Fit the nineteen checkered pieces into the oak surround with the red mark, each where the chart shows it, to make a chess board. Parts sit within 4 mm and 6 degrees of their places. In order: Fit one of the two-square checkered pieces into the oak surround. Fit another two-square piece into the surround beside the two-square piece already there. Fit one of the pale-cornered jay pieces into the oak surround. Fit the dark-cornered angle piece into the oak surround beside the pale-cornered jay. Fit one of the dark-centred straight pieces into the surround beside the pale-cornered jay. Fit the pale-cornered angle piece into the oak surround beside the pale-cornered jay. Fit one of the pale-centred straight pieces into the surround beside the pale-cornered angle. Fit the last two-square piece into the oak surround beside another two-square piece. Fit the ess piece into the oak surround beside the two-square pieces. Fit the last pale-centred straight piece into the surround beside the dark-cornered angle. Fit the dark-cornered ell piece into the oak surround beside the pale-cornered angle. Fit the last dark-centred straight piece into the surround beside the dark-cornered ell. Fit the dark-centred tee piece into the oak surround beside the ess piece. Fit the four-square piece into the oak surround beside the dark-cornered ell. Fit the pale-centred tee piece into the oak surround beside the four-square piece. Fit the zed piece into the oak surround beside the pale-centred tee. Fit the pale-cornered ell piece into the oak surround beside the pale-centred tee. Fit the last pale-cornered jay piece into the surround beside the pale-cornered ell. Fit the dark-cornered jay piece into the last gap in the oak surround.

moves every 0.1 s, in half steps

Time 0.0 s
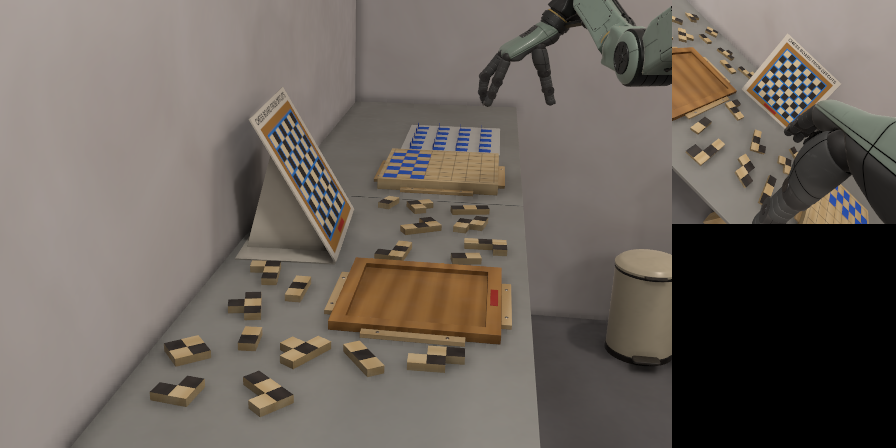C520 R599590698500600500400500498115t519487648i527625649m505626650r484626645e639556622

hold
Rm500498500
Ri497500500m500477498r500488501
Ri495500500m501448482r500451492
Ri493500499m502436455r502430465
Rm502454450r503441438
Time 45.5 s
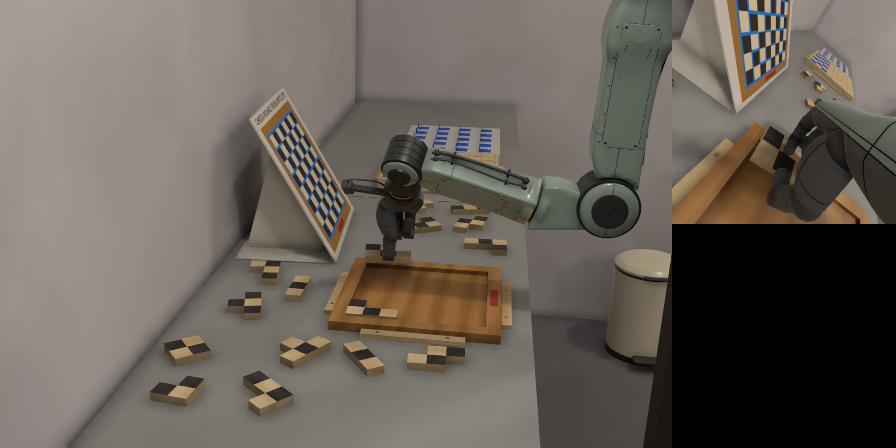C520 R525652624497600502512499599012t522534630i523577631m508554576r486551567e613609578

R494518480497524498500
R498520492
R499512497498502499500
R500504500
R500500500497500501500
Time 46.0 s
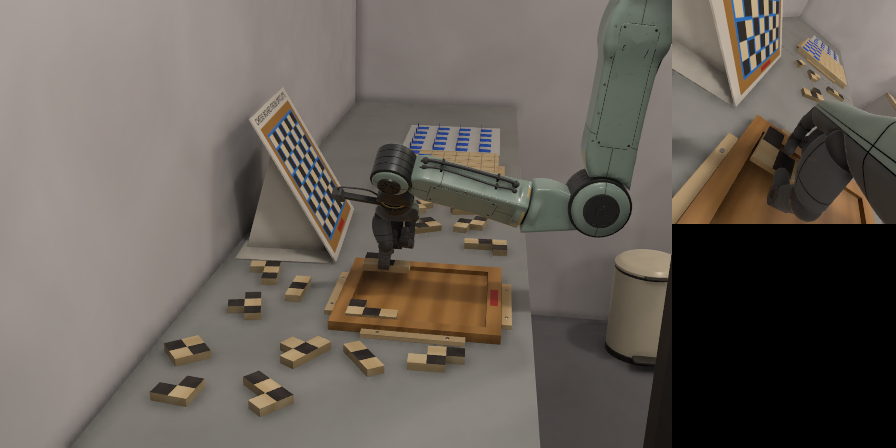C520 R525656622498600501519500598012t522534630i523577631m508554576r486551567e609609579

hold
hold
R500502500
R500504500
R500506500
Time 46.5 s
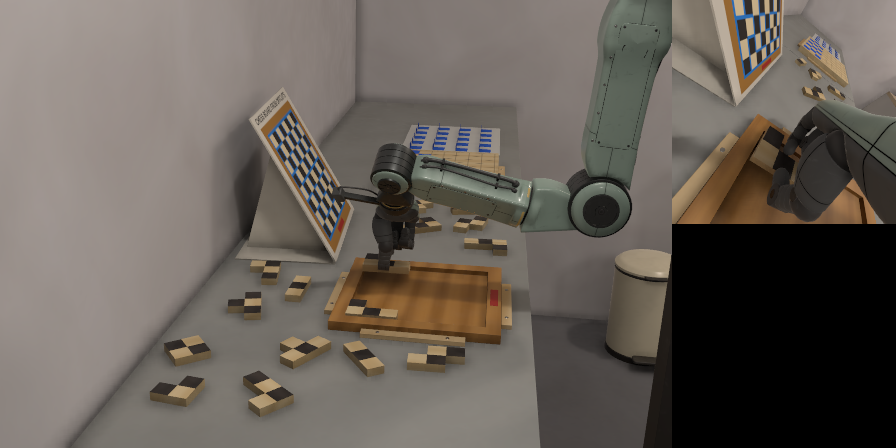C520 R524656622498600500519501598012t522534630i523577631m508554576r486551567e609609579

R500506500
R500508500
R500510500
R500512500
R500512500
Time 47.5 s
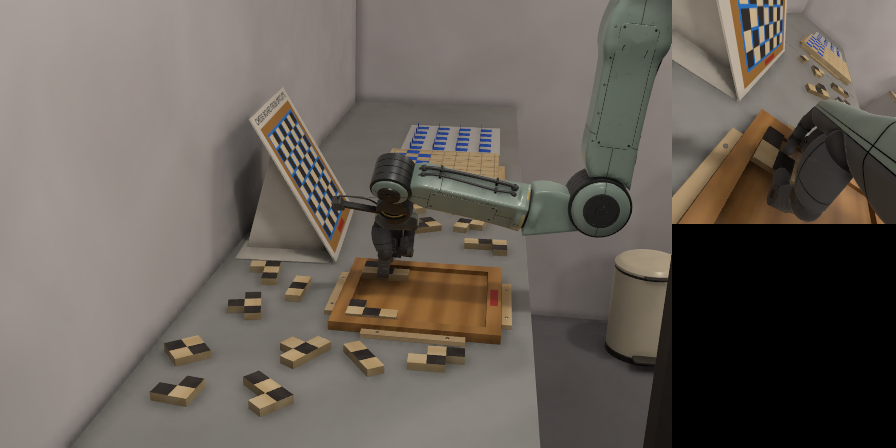C520 R524660622498600500519501598012t522534630i523577631m508554576r486551567e609609579

hold
Rt502516492i503486494
hold
hold
Rt501508496i501493497
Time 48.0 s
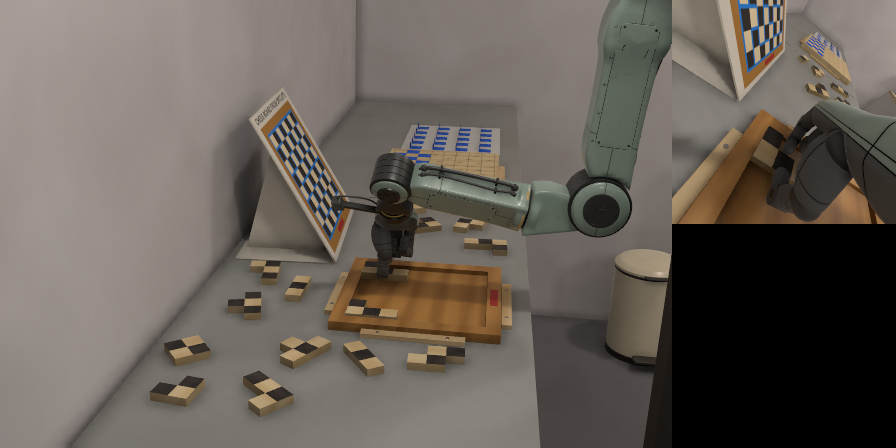C520 R524660622498600500519501598012t523534629i524577631m508554576r486551567e609609579

Rt499500500i499500500
R497502501t499499500
Ri499501500
R500500500t500498500i500502500
Rt500497500i500504500m500499502r500499502
Rt500495500i499505500m500499507r500498506
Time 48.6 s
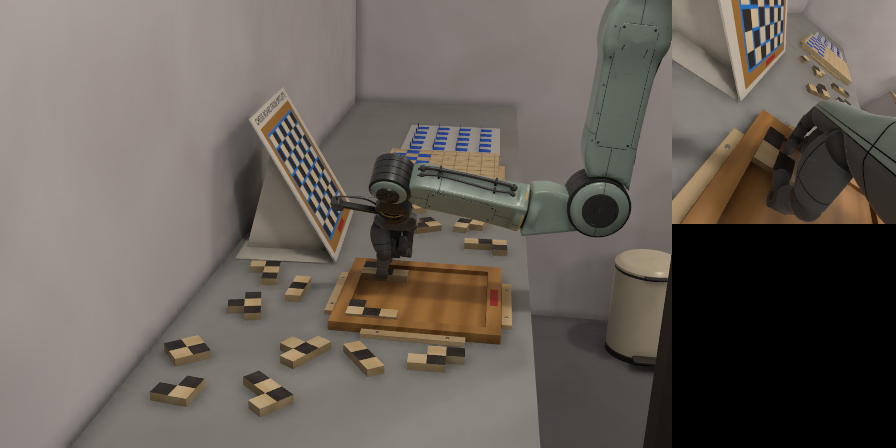C520 R524660622498600500519501598015t522532629i523579631m508554576r486551568e608609579

Rt500497499i499504499r500499506
Rm500500507r500499507
Rm500500507r500499506
Rm500499506r500499505
hold
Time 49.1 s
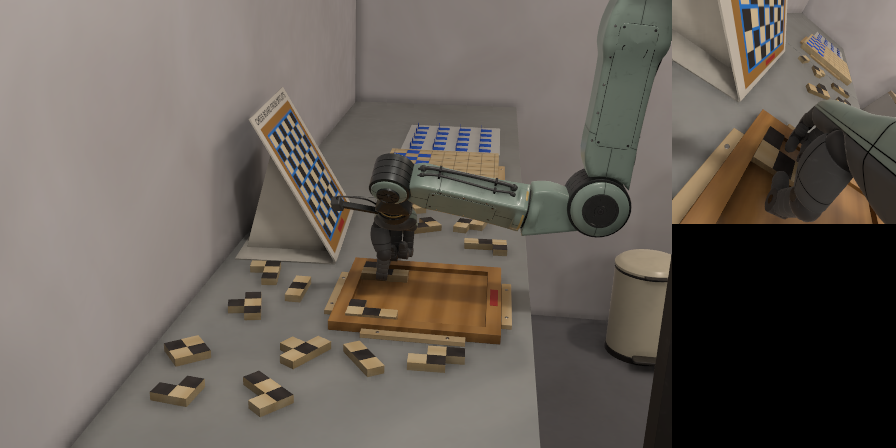C520 R524660622498600500519501598020t522529628i523583630m508553588r486549578e608609579

Rm500500502
R500498500r500500501
R499490502
R501480503
R505462515500492500500
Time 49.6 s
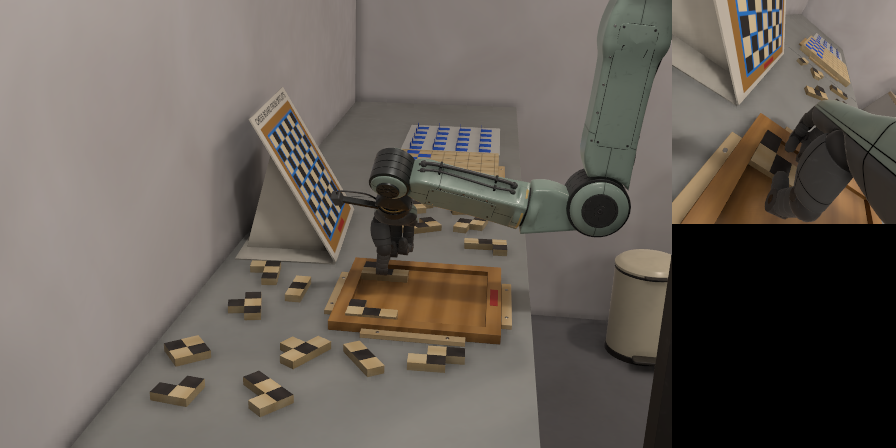C520 R524657623498600500518501598020t522529628i523583630m508553590r486549580e608609579

R509440534500482500500
R514430555500470500500
R518434571500460500500
R520448582503456499500
R520468582503456499500
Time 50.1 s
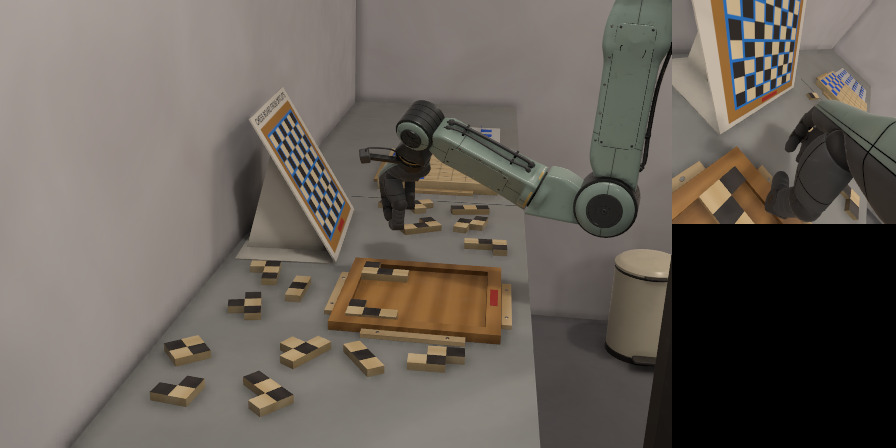C520 R528641641498600499484501599020t522529628i523583630m508553590r486549580e613609579

R519486581503456499500
R519494581503456502500
R520498580503456502500
R520500580503456499500
R519502581503458499500
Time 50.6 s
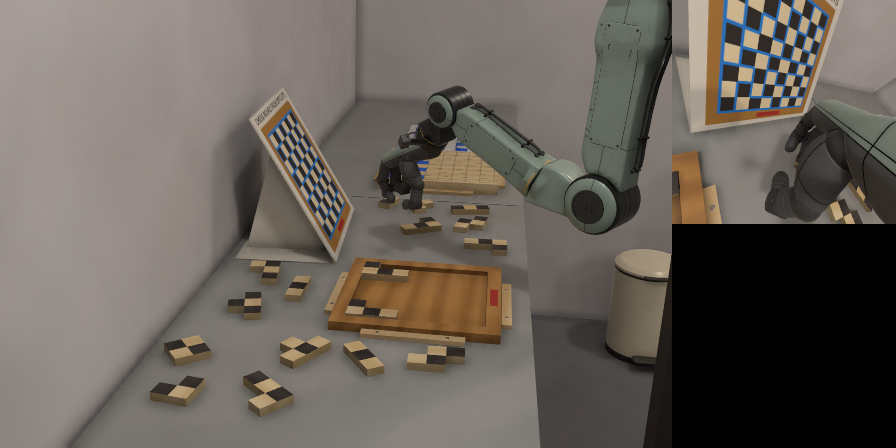C520 R533639661499600499448500585020t522529628i523583630m508553590r486549580e611609581

R517502580503458502500
R520502582503456502500
R523500586502454501500
R522500591502450501500
R523500596502448501500
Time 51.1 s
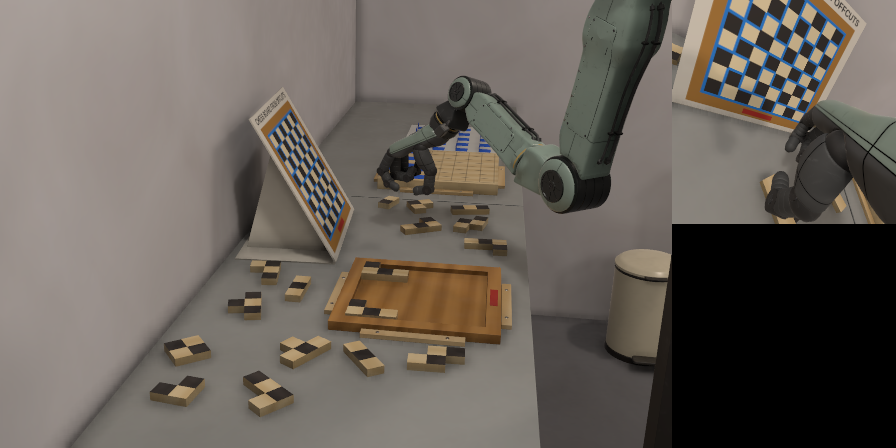C520 R539640687498600500413498550020t522529628i523583630m508553590r486549580e604607598

R523498596502450501500
R521498588502452501500
R520498580503456499500
R518498571503462499500
R516498563502466501500
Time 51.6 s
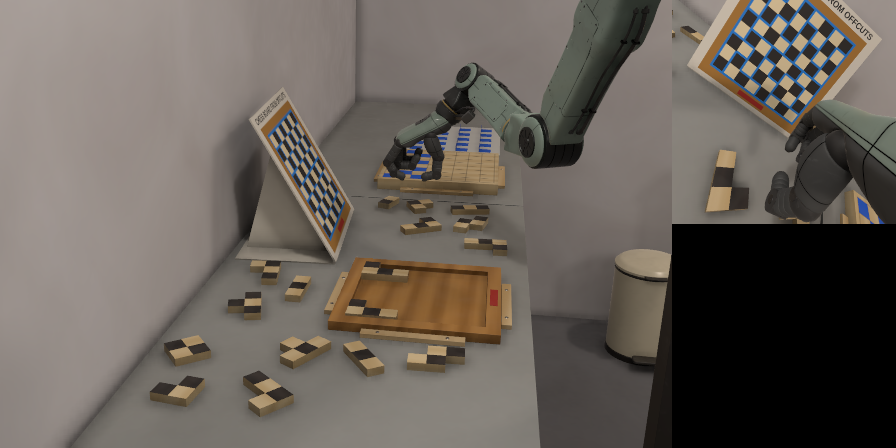C520 R544640710497600500400497510020t522529628i523583630m508553590r486549580e600595628

R514500559502468501500
R513500554502470501500
R511498545500476500500
R510498540500480500500
R510498540502480501500
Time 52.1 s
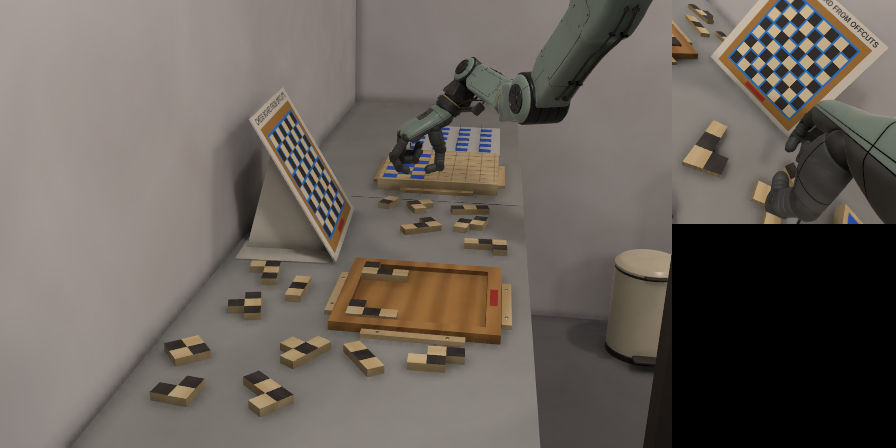C520 R548640723496600499401496484020t522529628i523583630m508553590r486549580e598579648

R508498536503480499500
R508498529501484498500
R505500518500490500500
hold
R500498500
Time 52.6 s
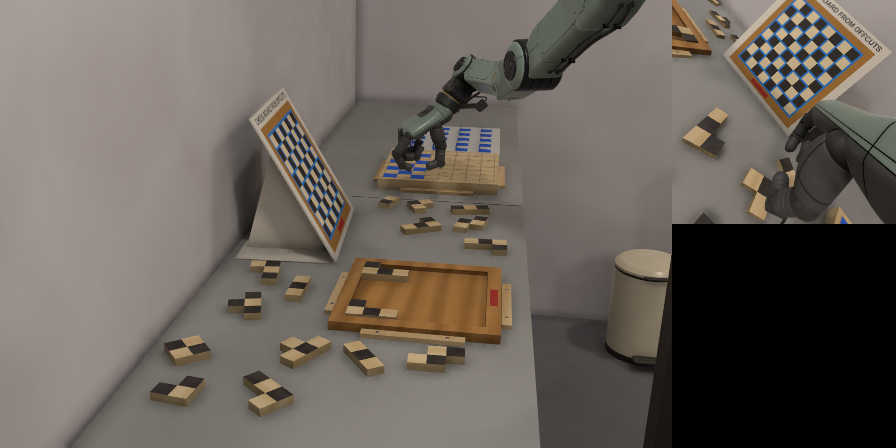C520 R549640729496600499404496474020t522529628i523583630m508553590r486549580e597565660

hold
hold
hold
R500502500
R500512500e500514500
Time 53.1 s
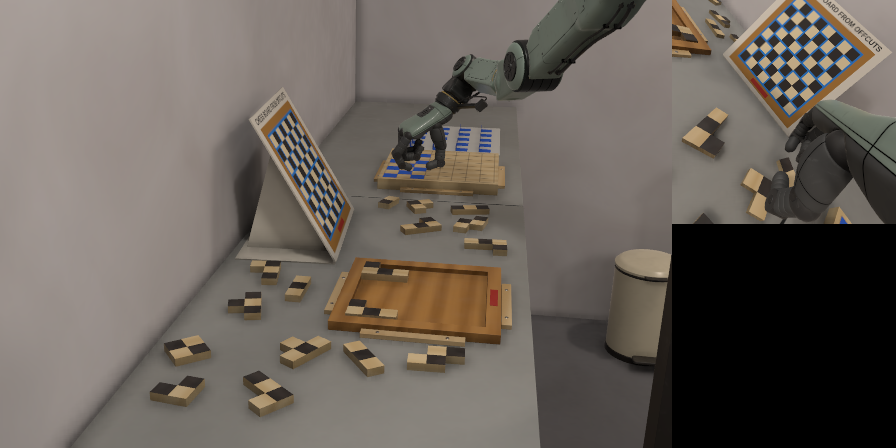C520 R549640729496600499404496474020t522529628i523583630m508553590r486549580e597566660

R500528500e500532500
R500544500e500542500
R500550500e499542502
R500552500e499538502
R500546500e499538502
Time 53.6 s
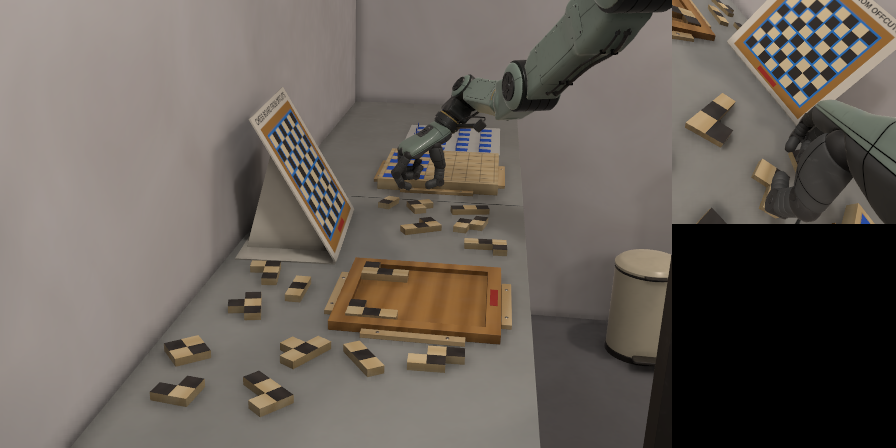C520 R549653728497600499403496474020t522529628i523583630m508553590r486549580e597576660

R500536500e499542497
R500522500e501544496
hold
hold
R500498500
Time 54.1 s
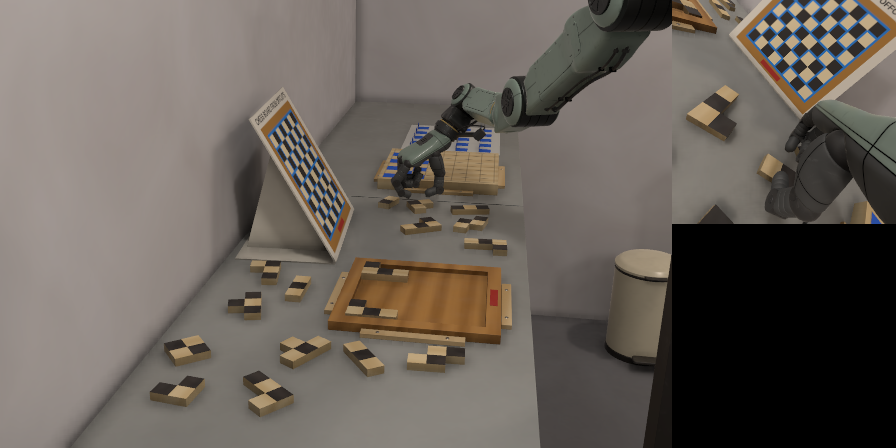C520 R549657729496600499403496474020t522529628i523583630m508553590r486549580e597583660

hold
hold
R506488494
R514478485
R526486474
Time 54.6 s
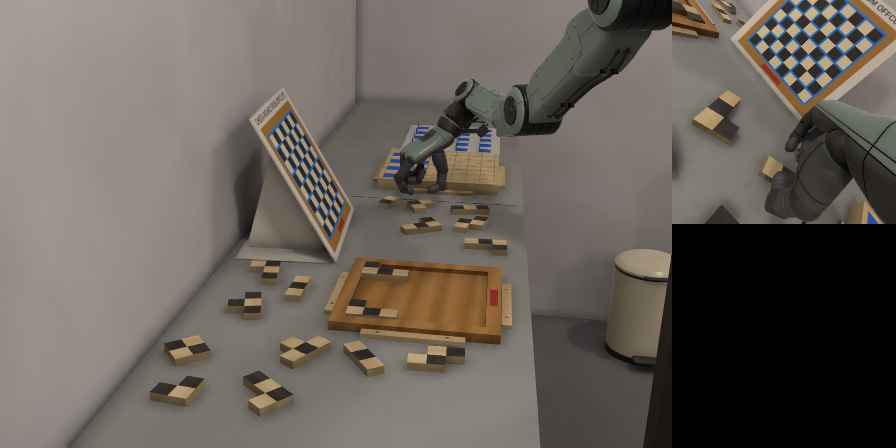C520 R551654727496600499404496474020t522529628i523583630m508553590r486549580e598587657

R535498468
R529512474
R518522483
R508516491
R502506497
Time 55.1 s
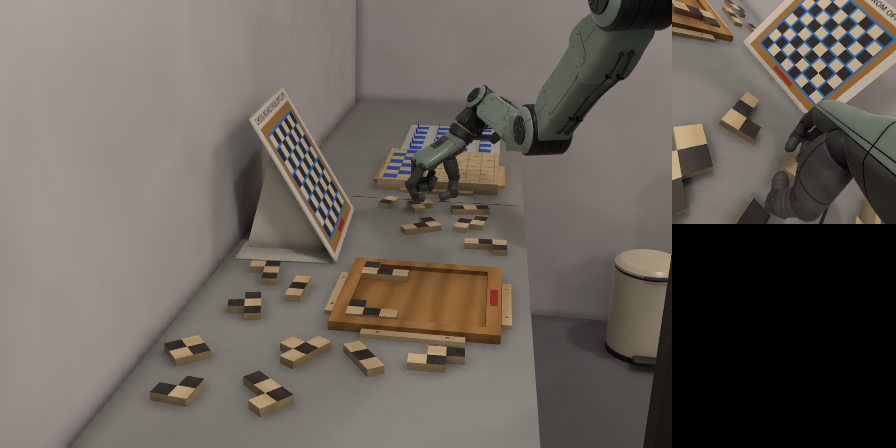C520 R557657722496600499403496474020t522529628i523583630m508553590r486549580e602595650

hold
hold
B501500500
B509500500
B520500500
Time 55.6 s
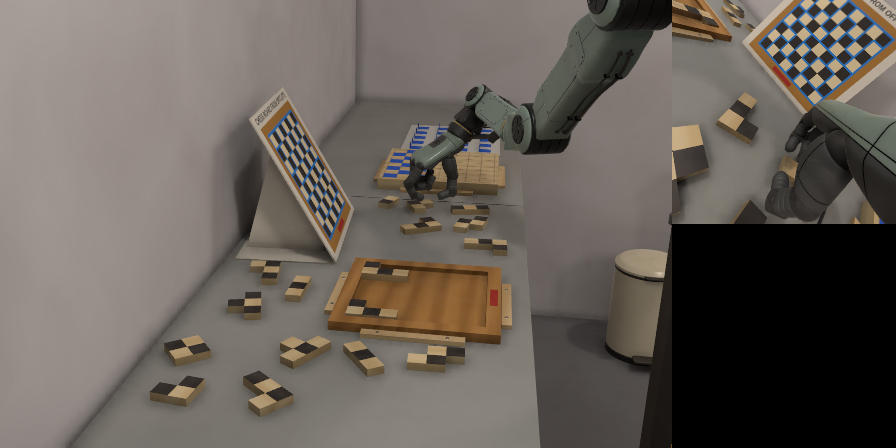C520 R555656723496600499404496474020t522529628i523583630m508553590r486549580e600595651

B527500499
B524500499
B513500499
hold
hold
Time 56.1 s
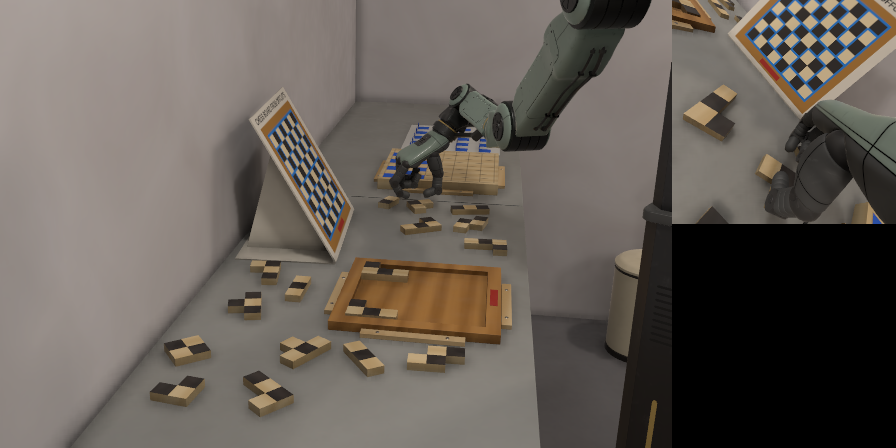C520 R549657729497600499403496474020t522529628i523583630m508553590r486549580e593595658

hold
hold
hold
hold
hold
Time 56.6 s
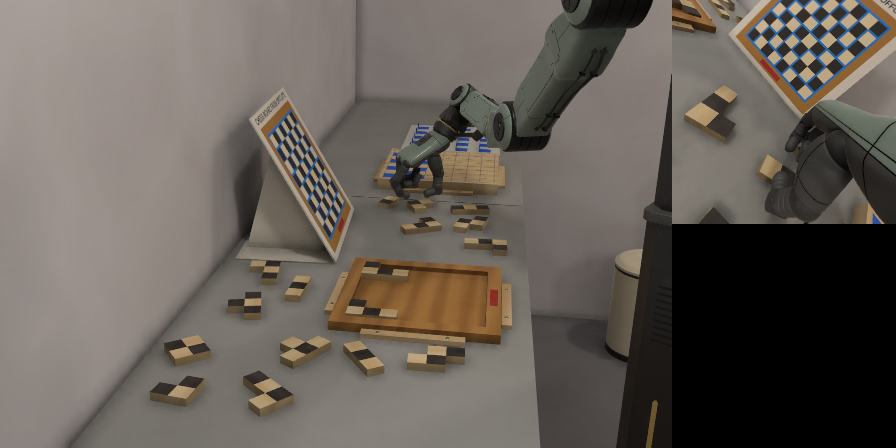C520 R548657728497600499404496474020t522529628i523583630m508553590r486549580e593595657

hold
hold
R500512500
R503520499
R504522498
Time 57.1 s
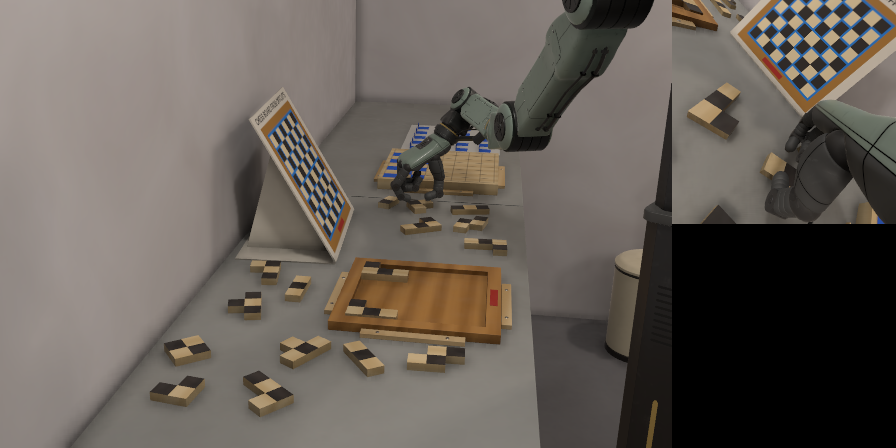C520 R549659728497600499403496474020t522529628i523583630m508553590r486549580e594595657

R503518499t500501500i500499500
R500514500t500502500
R500510500t501506499i501495499m500500497r500500497
R500506500t500501500i500499500m499500500r500499500
Rt500503499i500496499m500500499r500500499
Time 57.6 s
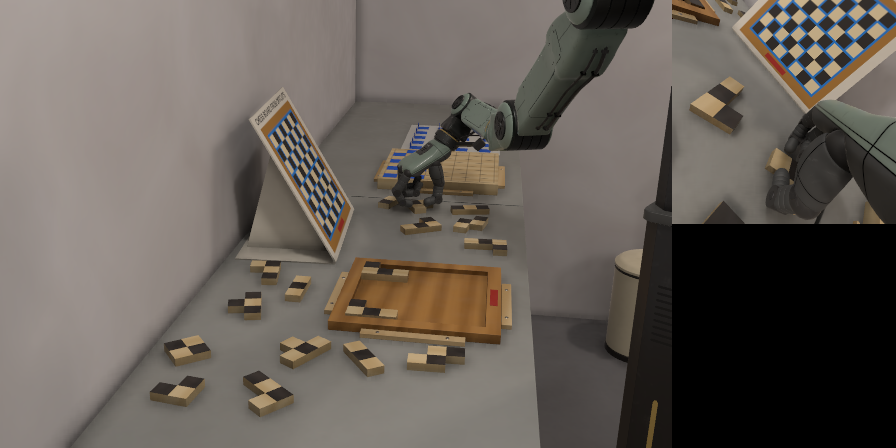C520 R549662728496600499404496474015t523533628i523580630m508552589r486548579e594595658

Rt500498501i500501501m500500502r500500502
Rt500499501i500499501
Rt499502501i500497501m500500501r500500501
Rt500504500i501495500
Rt500505500i501495500
Rt500500499i500499499
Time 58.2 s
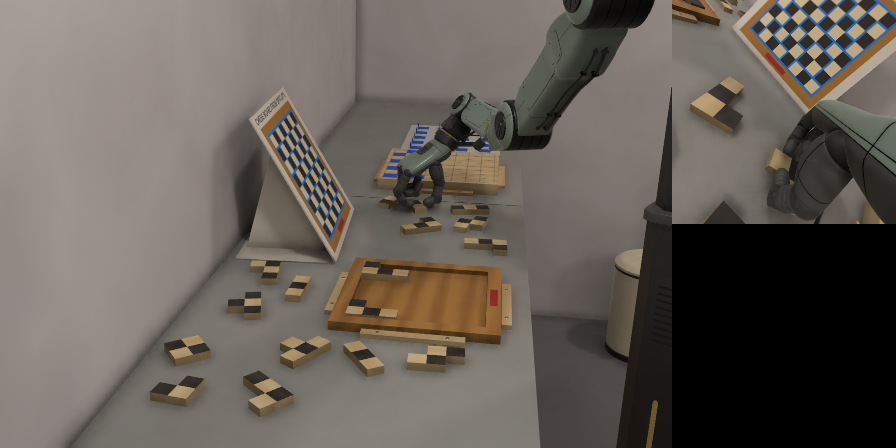C520 R549662728496600499404496474012t522534629i524577631m508552590r486548580e594595658

Rt501505497i501494497m500500498r500500498
Rt501511495i502489494m500499496r500500496
Rt502515494i503486493
Rt501515494m500500496r500500496
Ri502485493m500500496r500500497
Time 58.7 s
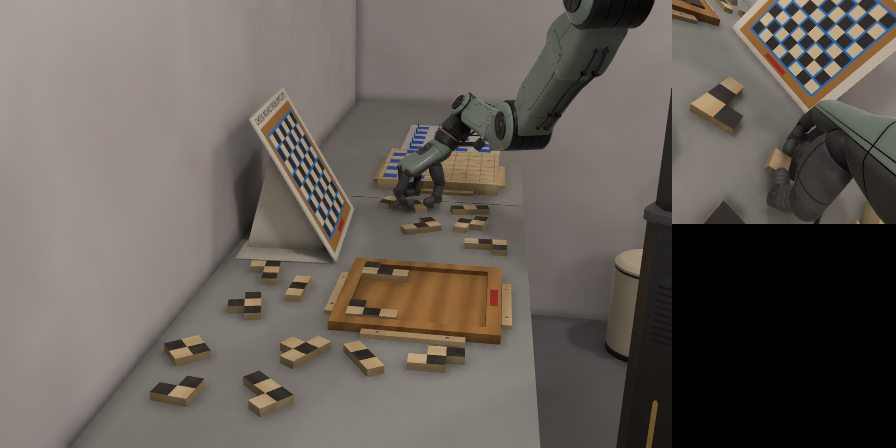C520 R549662728497600499404496474011t523534629i525577631m508552585r486548576e594595658

R500498500m500500496r500500497
R500494500m500500496r500501497
R500490500
R500482500t502516493m500500496r500501497
R500476500
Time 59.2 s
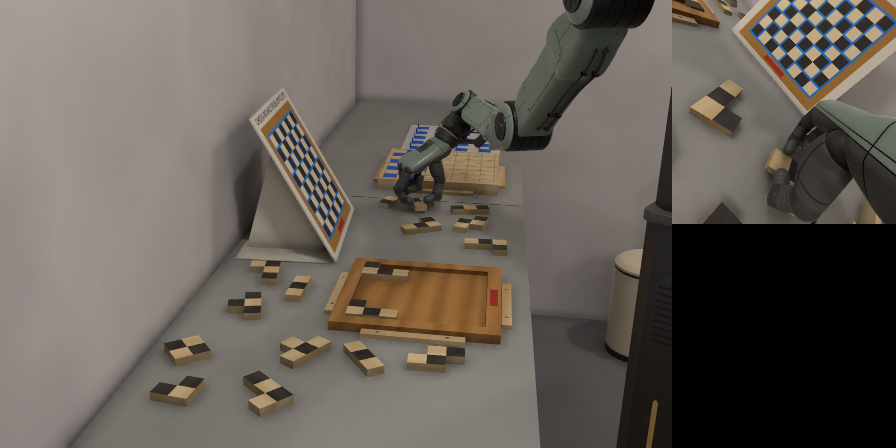C520 R549660728496600499404496474011t522534630i524576631m508552579r486550571e594595657

R498478499m500501497r500501497
R498484499
R500492500
Rm500501499r500501499
hold
